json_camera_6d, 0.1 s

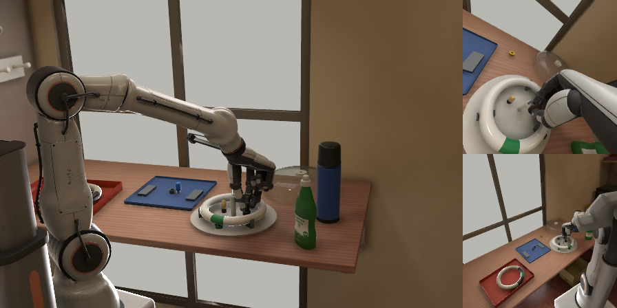R 43 138 1525, 2 95 30, 62 -24 74, 6, tips 22 52 176, 34 83 178, 9 77 177, -14 57 86, -30 57 78. Base. Camera 1433, -3 -95 -31
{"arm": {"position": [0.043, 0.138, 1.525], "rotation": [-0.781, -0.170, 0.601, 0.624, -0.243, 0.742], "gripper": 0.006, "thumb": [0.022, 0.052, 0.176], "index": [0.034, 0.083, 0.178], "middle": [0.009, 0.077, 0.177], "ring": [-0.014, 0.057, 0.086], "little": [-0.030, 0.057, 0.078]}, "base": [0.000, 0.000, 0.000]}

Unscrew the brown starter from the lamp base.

{"arm": {"position": [0.043, 0.137, 1.525], "rotation": [-0.882, -0.126, 0.454, 0.471, -0.274, 0.839], "gripper": 0.000, "thumb": [0.023, 0.069, 0.170], "index": [0.032, 0.073, 0.175], "middle": [0.008, 0.068, 0.173], "ring": [-0.014, 0.058, 0.083], "little": [-0.030, 0.058, 0.075]}, "base": [0.000, 0.000, 0.000]}
